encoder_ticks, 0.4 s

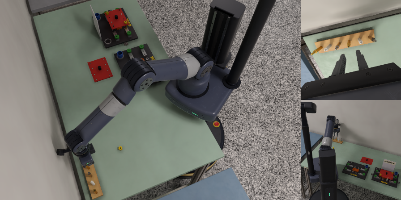R joints 18 64 51 0 65 11, 639 -189 933, 1 0 -100, -48 -88 0, 30. Torso joints 585. Base. Camera 800 259 2134, -41 -28 -87, -56 83 -1
2254,2777,2626,2049,2783,2169,30,585,0,0,2048

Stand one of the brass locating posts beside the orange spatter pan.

2255,2822,2556,2050,2806,2218,27,585,0,0,2048
